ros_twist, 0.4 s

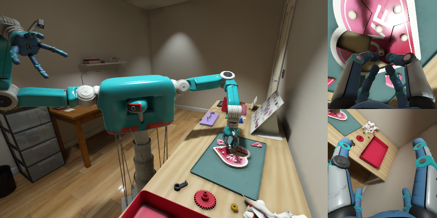R 299 -334 579, 58 63 -53, 68 -72 -12, 126, tips 0 -73 123, 72 0 123, 0 72 123, -72 0 123. L 303 476 58, -1 0 -100, 26 -96 -1, 22, tips 0 18 123, 17 0 123, 0 -17 123, -17 0 123. Base. Camera 926 -108 570, -90 27 -33, 30 95 -4

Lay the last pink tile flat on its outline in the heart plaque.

right_twist: {linear: {x: 0.000, y: 0.000, z: 0.000}, angular: {x: 0.00, y: 0.00, z: 0.00}}
right_gripper: {position: 0.126}
right_thumb: {thumb_x: 0.000, thumb_y: 0.000, thumb_z: 0.000}
right_index: {index_x: 0.000, index_y: 0.000, index_z: 0.000}
right_middle: {middle_x: 0.000, middle_y: 0.000, middle_z: 0.000}
right_ring: {ring_x: 0.000, ring_y: 0.000, ring_z: 0.000}
left_twist: {linear: {x: -0.128, y: 0.032, z: 0.018}, angular: {x: 0.01, y: -0.02, z: 1.65}}
left_gripper: {position: 0.023}
left_thumb: {thumb_x: 0.000, thumb_y: 0.000, thumb_z: 0.000}
left_index: {index_x: 0.000, index_y: 0.000, index_z: 0.000}
left_middle: {middle_x: 0.000, middle_y: 0.000, middle_z: 0.000}
left_ring: {ring_x: 0.000, ring_y: 0.000, ring_z: 0.000}
cmd_vel: {linear: {x: 0.000, y: 0.000}, angular: {z: 0.000}}
